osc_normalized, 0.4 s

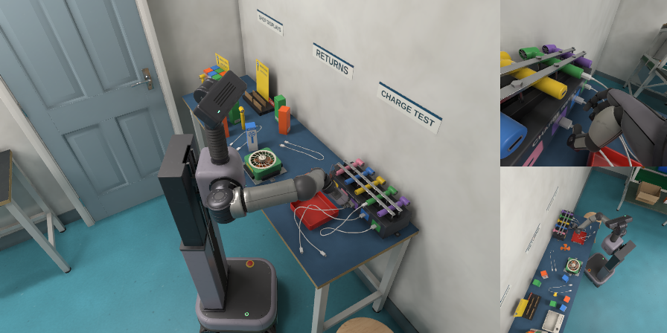R 560 96 73, 48 27 -83, 49 -87 0, 18, tips 13 18 90, 14 60 91, 5 37 60, -8 35 52. Base. Camera 284 -910 1260, -10 72 -69, 99 6 -9

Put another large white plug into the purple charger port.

[-0.078, -0.047, 0.065, 0.015, -0.035, 0.016, 0.58, 0.000, 0.000, 0.000, 0.000, 0.000, 0.000, 0.000, -0.003, 0.006, 0.000, -0.001, 0.006, 0.000, 0.000, 0.000]
